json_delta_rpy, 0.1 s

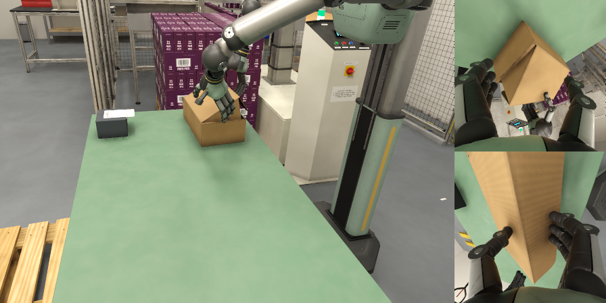R 576 -72 163, 33 3 -94, -94 -4 -33, 63, tips 0 -40 145, 23 39 147, 0 40 147, -23 41 147. L 675 112 174, -9 -56 -82, 69 -63 35, 120, tips 0 70 145, 23 -68 146, 0 -68 147, -23 -68 146. Base. Camera 906 1181 587, -23 -85 -48, -97 24 4

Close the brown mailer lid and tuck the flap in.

{"right": {"grip": 0.36}, "left": {"position": {"x": 5.6, "y": -2.8, "z": -0.8}, "rotation": {"roll": 2.5, "pitch": -2.4, "yaw": -2.2}}}
